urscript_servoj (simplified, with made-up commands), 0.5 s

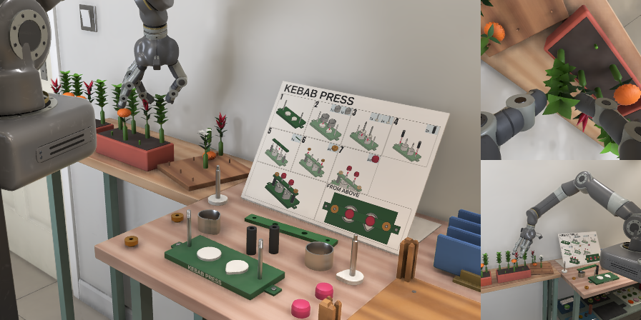R joints 0 53 23 77 -35 45 -103, 760 201 192, 23 13 -96, -50 86 -1, 29, tips 0 -28 176, 30 98 175, 0 25 177, -30 96 175. Torso joints 934. Camera -544 -671 583, 85 41 -34, 44 -90 1
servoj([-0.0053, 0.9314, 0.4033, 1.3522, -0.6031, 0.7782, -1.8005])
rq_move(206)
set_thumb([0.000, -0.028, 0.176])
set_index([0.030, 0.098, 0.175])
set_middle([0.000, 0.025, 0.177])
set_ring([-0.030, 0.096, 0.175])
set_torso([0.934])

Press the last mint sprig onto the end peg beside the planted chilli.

servoj([-0.0031, 0.9243, 0.4068, 1.3540, -0.6020, 0.7936, -1.8072])
rq_move(231)
set_thumb([0.000, -0.024, 0.175])
set_index([0.030, 0.096, 0.176])
set_middle([0.000, 0.019, 0.176])
set_ring([-0.030, 0.094, 0.176])
